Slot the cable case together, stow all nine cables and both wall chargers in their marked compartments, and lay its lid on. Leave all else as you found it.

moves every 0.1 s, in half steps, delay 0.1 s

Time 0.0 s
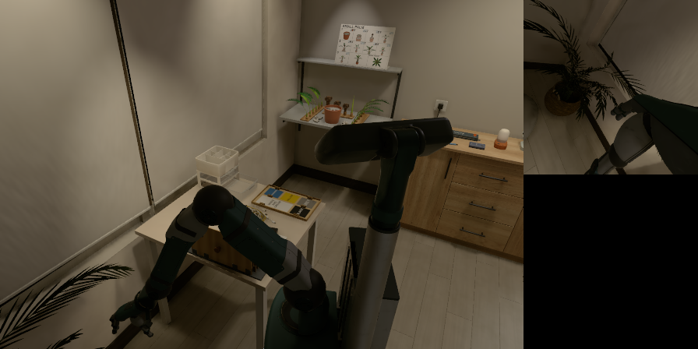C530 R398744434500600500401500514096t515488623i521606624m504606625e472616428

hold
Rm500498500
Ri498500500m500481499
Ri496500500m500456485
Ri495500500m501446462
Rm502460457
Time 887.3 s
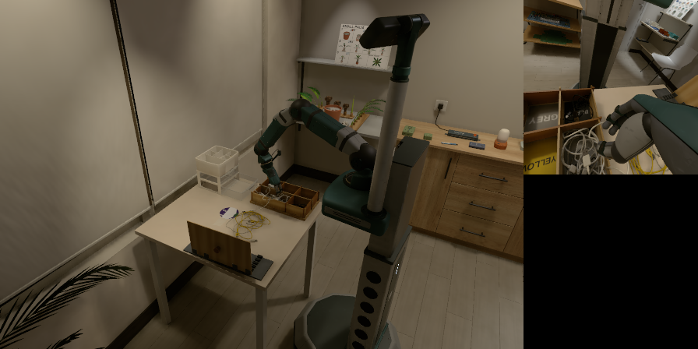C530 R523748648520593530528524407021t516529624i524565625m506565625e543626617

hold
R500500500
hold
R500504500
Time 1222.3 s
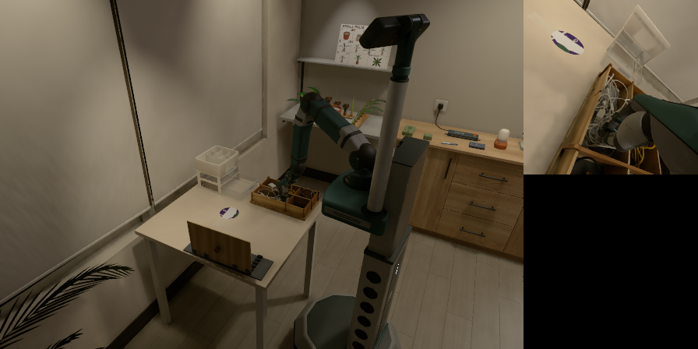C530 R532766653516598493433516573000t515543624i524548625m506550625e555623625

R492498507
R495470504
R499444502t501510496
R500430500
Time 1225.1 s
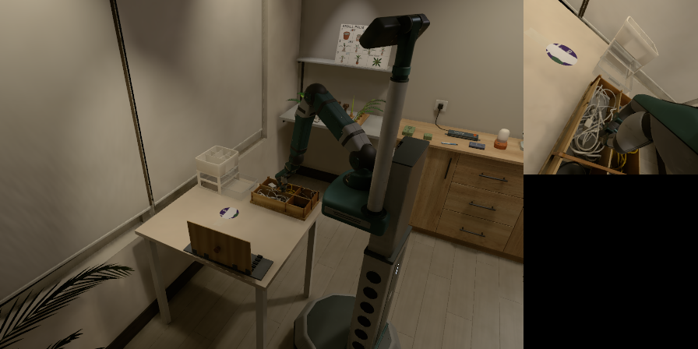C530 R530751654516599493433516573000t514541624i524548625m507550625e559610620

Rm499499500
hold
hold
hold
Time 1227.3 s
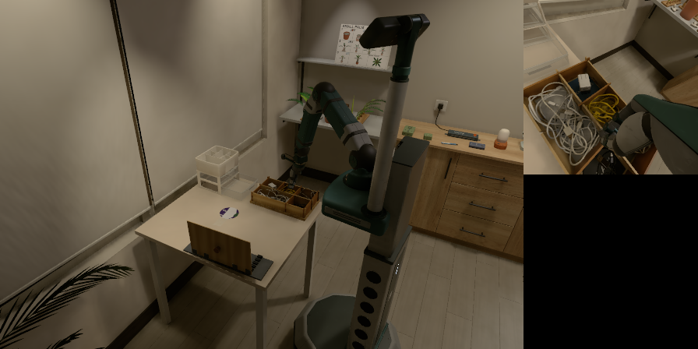C530 R542750661464584459536553577000t514541623i524548625m506550625e569610627

R538496518472596496500
R537496517474596494500
R535494516476596490500
R533494515478596487500
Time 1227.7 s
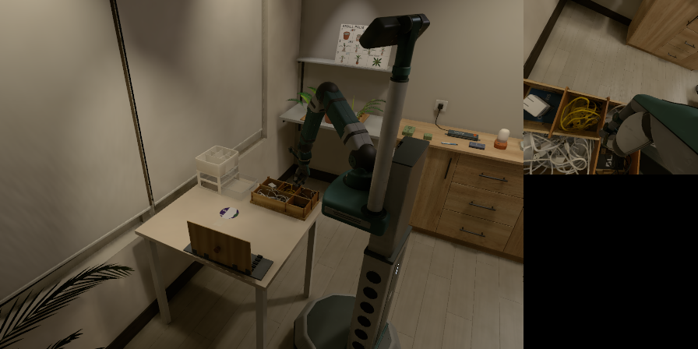C530 R549749666445580477576560526000t514541623i524548625m506550625e573611629

R531494514478596482500
R529494514478594478500
R526496515480592475500i501502500
R526506515482588471500
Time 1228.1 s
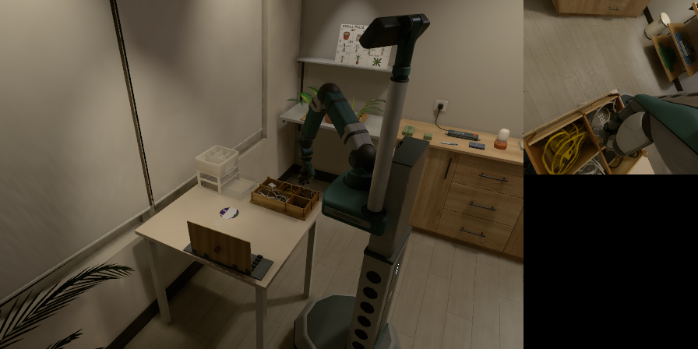C530 R556748670450586501580547463000t514541623i524548625m506550625e575614631

R522518513485578470500
R514536508490550481500
R504546505496522491500
R500550500
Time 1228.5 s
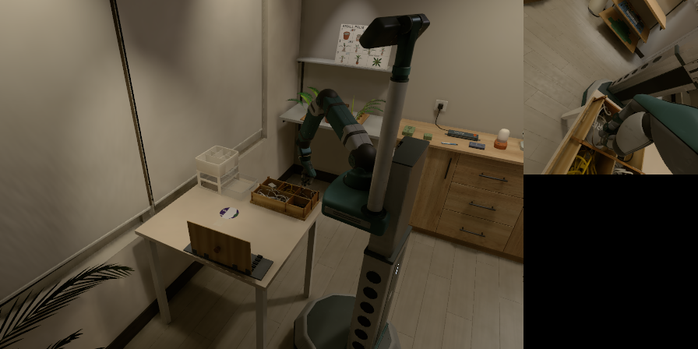C530 R560754672466593511565532432000t514541623i524548625m506550625e574623636

R498548499
R499542497
R500536496t501504500i500499500m501498500
R499530495t501508499i500498499m500496499
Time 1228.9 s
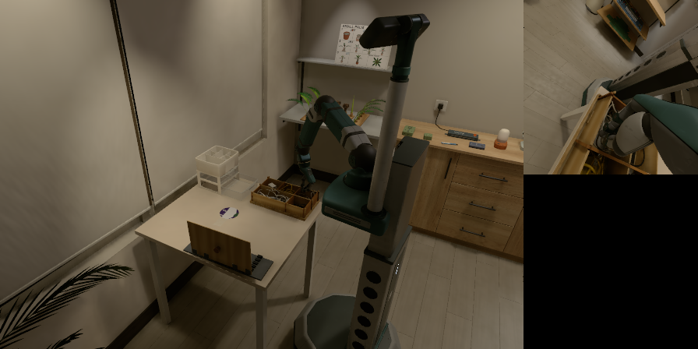C530 R560762672466593511565532432000t514541623i524547625m506550625e573629638

R499528490t501511497i499496498m500495498
R500528488500498500500t501511496
R501526487
R499512490t501510497
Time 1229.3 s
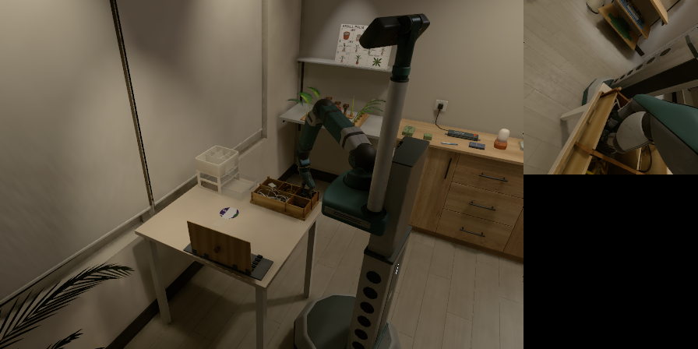C530 R559769670466593511566532432000t515543623i525548625m507549625e572634639

R499494490t501510497i497495498
R500466496
R501444498
R500432500
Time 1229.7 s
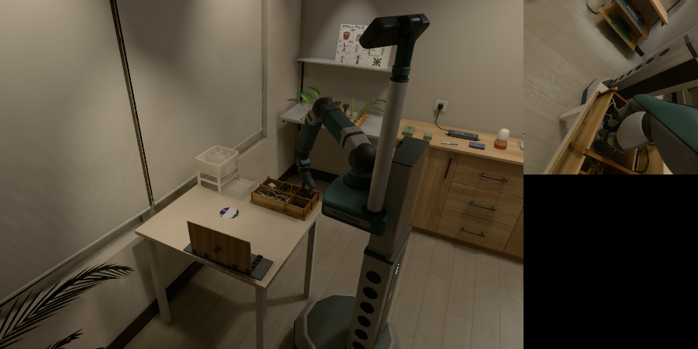C530 R559765668466593511566532432000t515543624i524548625m507550625e572631638

R500430500i498494498
R500428500
R500434500
R501458498
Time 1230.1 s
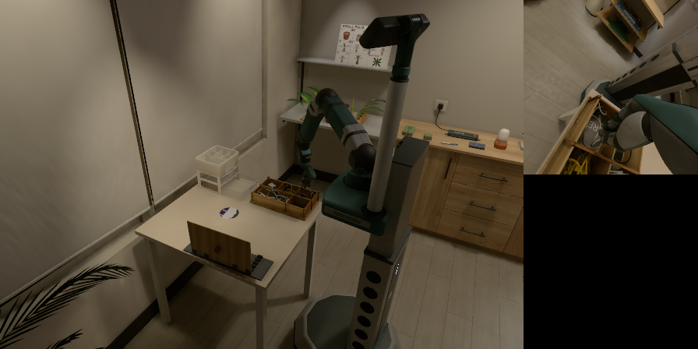C530 R559749668466593511566532432000t515543624i524548625m507550625e574617633

Rt500501500i499501500m500500499
Rt501500500i500502500m499501500
hold
Rt501502499
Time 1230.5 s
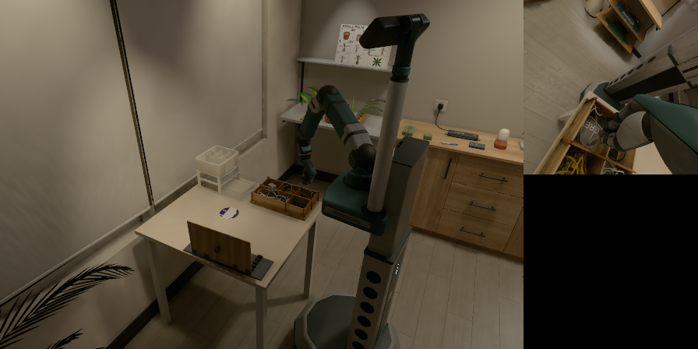C530 R559747668466593511566532432000t515542624i524548625m506551625e574616632

Rm500499499
hold
Rt501503499
Rm500498500
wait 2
Rt501502499i501502500m500499499
Ri501503500
hold
Rt501503499i500502500
Rt501504499m500498499
R500492500t501503499i502505501m500499499
R500456500t501496500i502509502m501505500
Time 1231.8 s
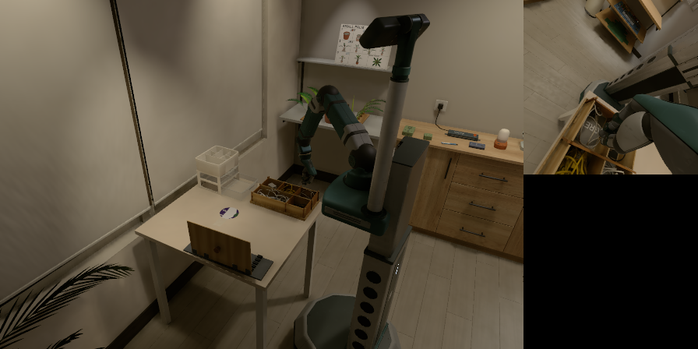C530 R559747668466593511566532432000t514541624i524548625m506550625e574616632

R506420501502496504500t500483501i503522503m501515501
R534410501511482513500t500476501i502526501m501526502
R569424501519464523500t500479500i501522499m500520500
R601450505530446529500i499513498m499512499
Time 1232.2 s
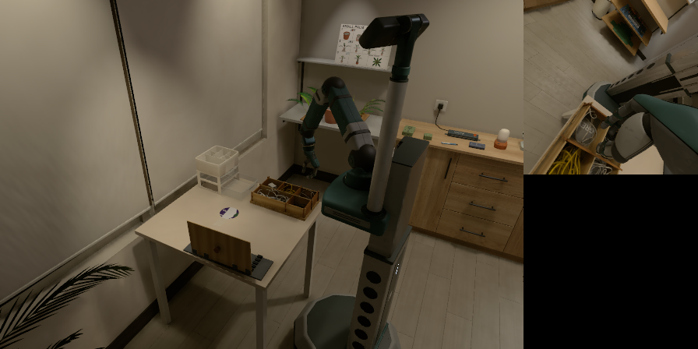C530 R566731669456589513571543444037t515520625i526571627m507573626e582600624

R619472507540434526500t500496499i498506498
R624482505547430515500t500499500
R623484504550428501500
R623484504551426488500t500501500
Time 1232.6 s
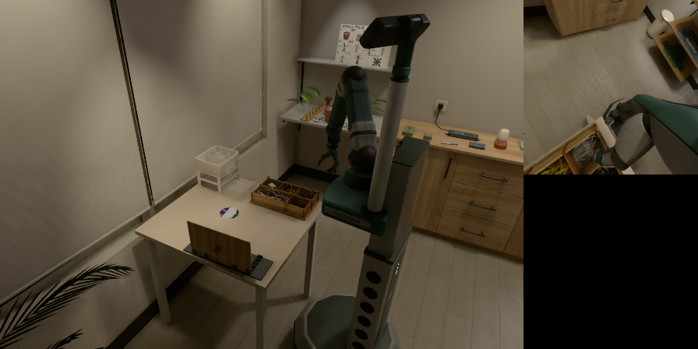C530 R587726670440579513579561490046t515516624i524577625m506577625e596592618

R623482504549426475500
R624480502547426463500i500499500
R621480499543428451500
R614482490536432442500
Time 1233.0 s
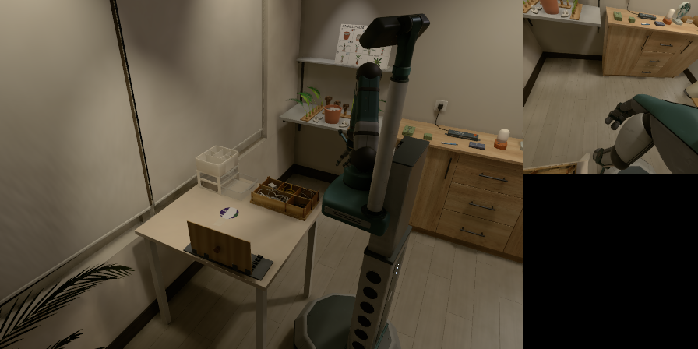C530 R614721670454588511576533557045t515517624i524577625m506577625e611586611

R609484480531436435500
R601484469526440427500
R596484459519446423500
R589486450507452421500
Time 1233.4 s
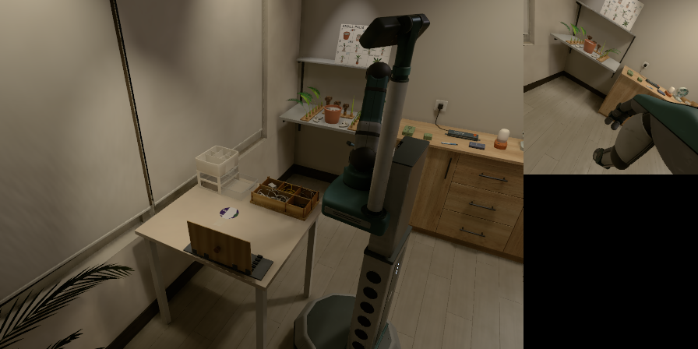C530 R636718665496599517549488587045t515517624i524576625m506577625e619586607

R586488448494456423500
R586488448479458428500
R583490449472462433500
R561494464483474450500
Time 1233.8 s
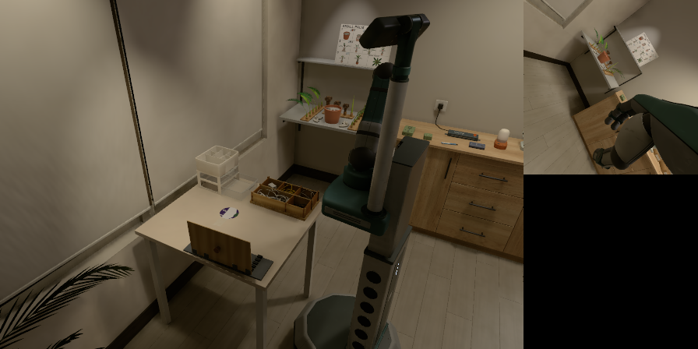C530 R653716656536592513515480597045t515517624i524576625m506577625e624585605

R529500482494488474500
hold
R503500499
hold
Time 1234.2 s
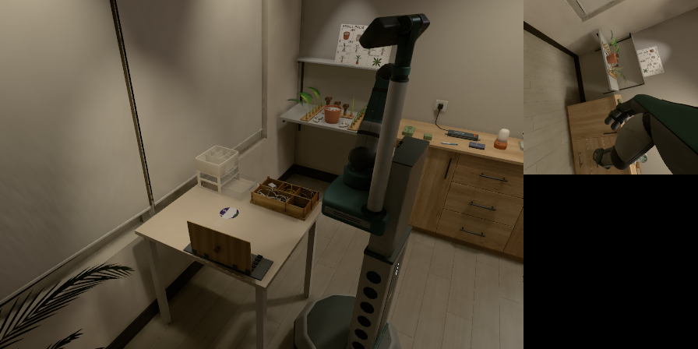C530 R659715653550586513504483599045t515517624i524576625m506577625e627586604

hold
hold
B499500502
B496500508
B491500516
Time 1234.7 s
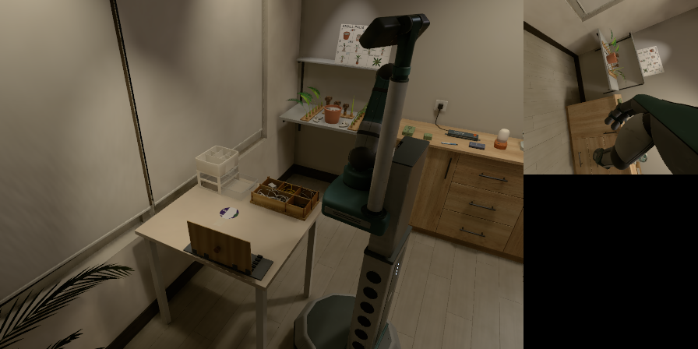C530 R659715652550586513504483599045t515517624i524576625m506577625e627586604

B487500524
B483499531
B479499539
R497500501 B475499545
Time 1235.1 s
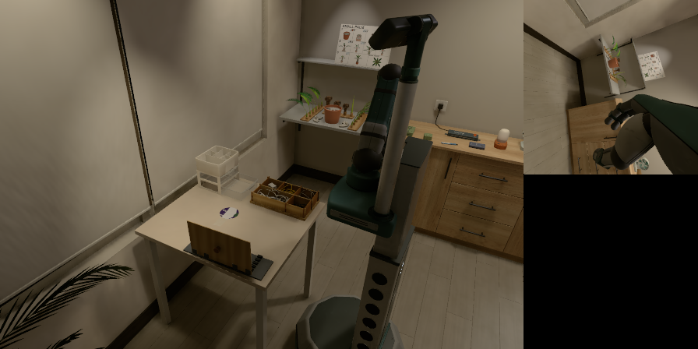C530 R656715652549586517496483598045t515517624i524576625m506577625e628586601

B472499551
B468498558
B465498565
B462498569
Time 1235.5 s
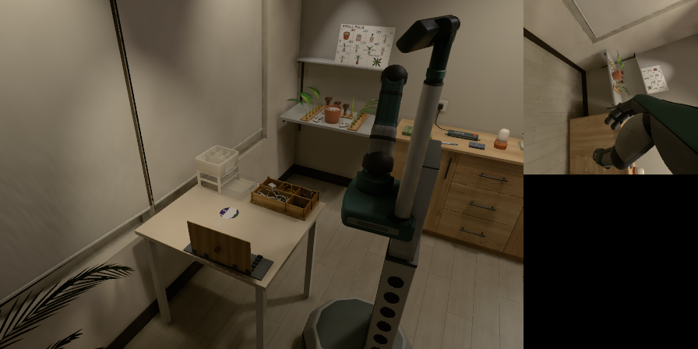C530 R650715652546586524481483597045t515517624i524576625m506577625e631586596

B460497573
B458497578
B456497582
B455496583
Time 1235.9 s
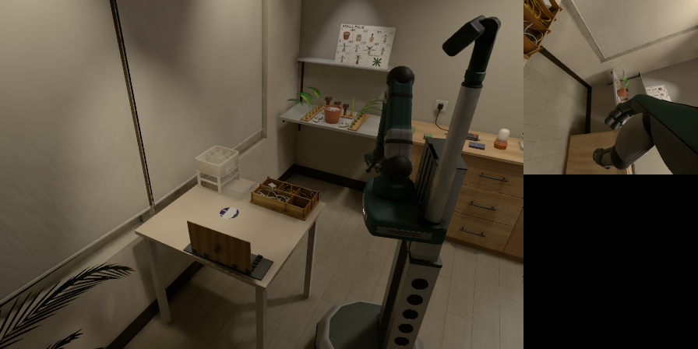C530 R643715649539586533461483590045t515517624i524576625m506577625e636586591

R498500501 B453496587
B453496587
B452496587
B452496587
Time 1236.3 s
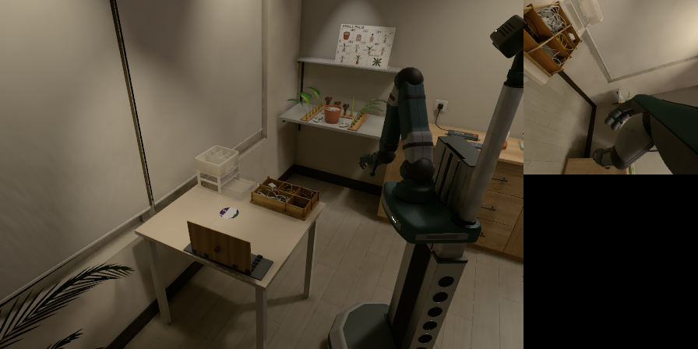C530 R635715644530586542439483578045t515517624i524576625m506577625e643586586

B452496587
B454496586
B455496584
B456496580
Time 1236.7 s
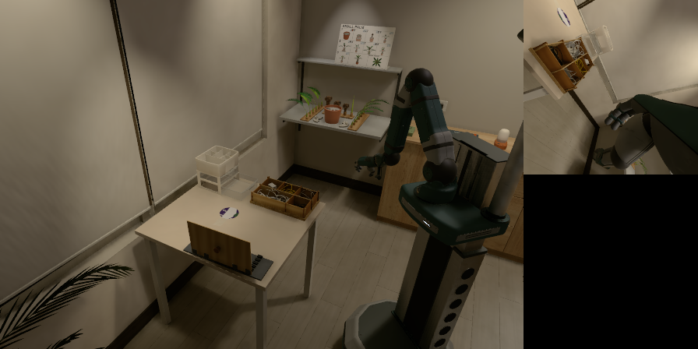C530 R629715637518586548422483560045t515517624i524576625m506577625e651586583

B458496577
B460497572
B463497566
B466497562
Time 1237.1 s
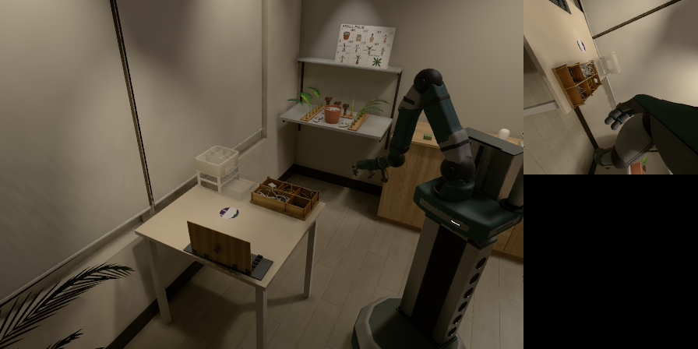C530 R625715630507586551411483542045t515517624i524576625m506577625e659586582

R500500500 B469497557
R500500500 B472498549
B476498541
B480498535
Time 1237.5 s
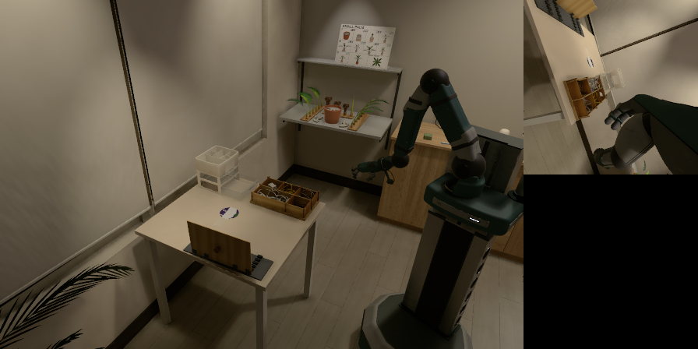C530 R624715625499586552405483527045t515517624i524576625m506577625e664586583

B484498529
R500500500 B488499521
B493499514
hold
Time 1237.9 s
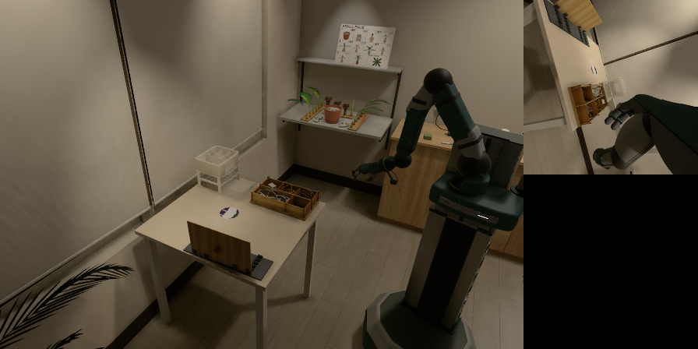C530 R623715623495586551403483519045t515517624i524576625m506577625e666586583

B501499504
B505499502
B510499501
B515499501
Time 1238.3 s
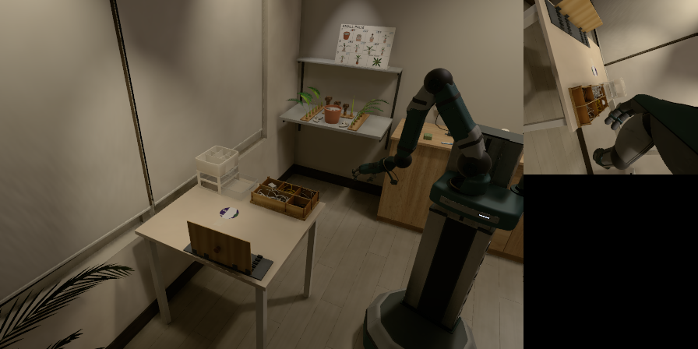C530 R623715622495586551403483519045t515517624i524576625m506577625e666586583

R498500499 B520499502
B524499502
B529499502
B533500503
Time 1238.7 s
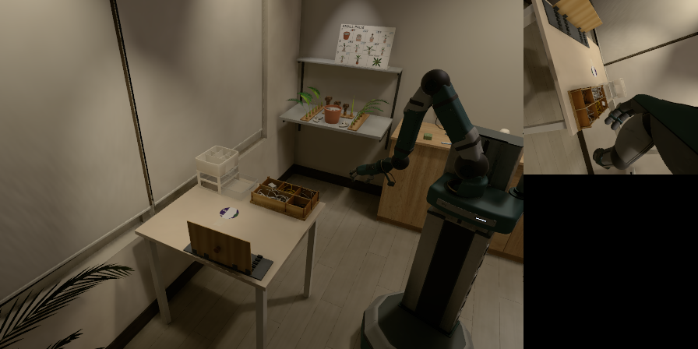C530 R618715618496586551404483521045t515517624i524576625m506577625e659586577

B537500504
B541500502
B545500500
B549500500
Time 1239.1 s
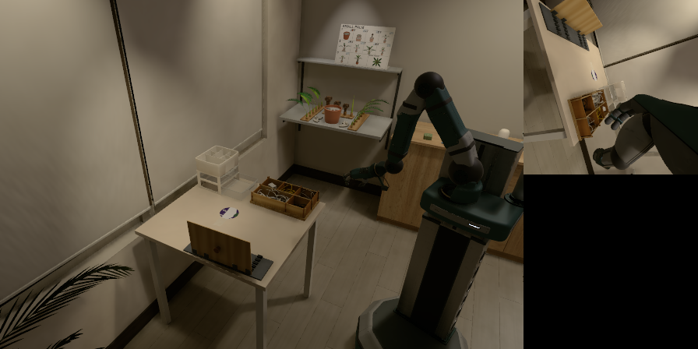C530 R608715608497586551404483523045t515517624i524576625m506577625e647586566

B553501498
B557501497
B559501495
B562501492
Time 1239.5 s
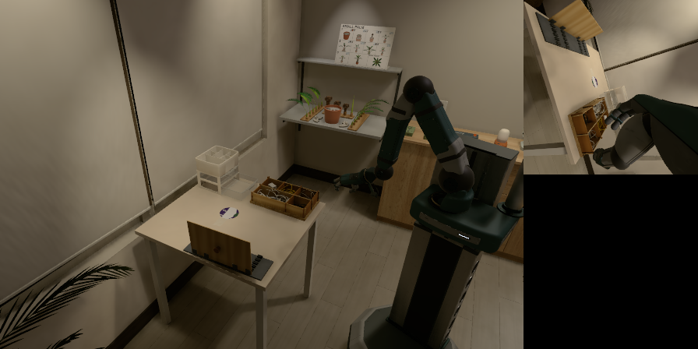C530 R595715597498586552405483524045t515517624i524576625m506577625e635586555

B565501491
B569501489
B571501488
B573500486
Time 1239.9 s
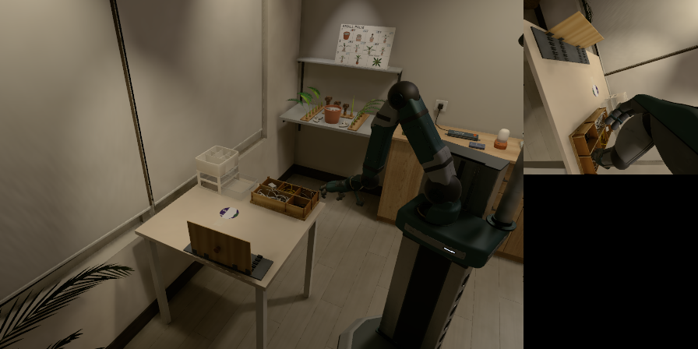C530 R574715579500586552405483527045t515517624i524576625m506577625e611586534

B574500485
B576500485
B577500485
B579500484
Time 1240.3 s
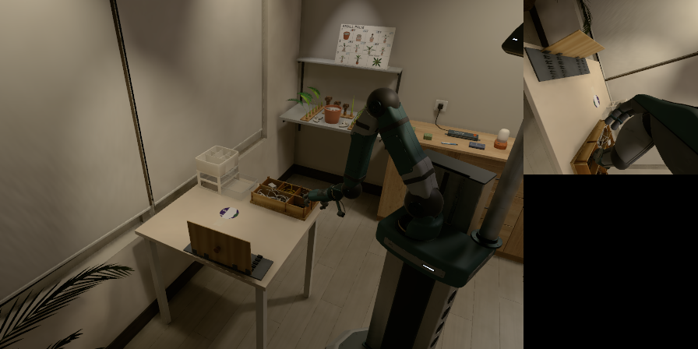C530 R556715564501586552406483530045t515517624i524576625m506577625e594586521

B579499484
B580499484
B580499485
B580499486
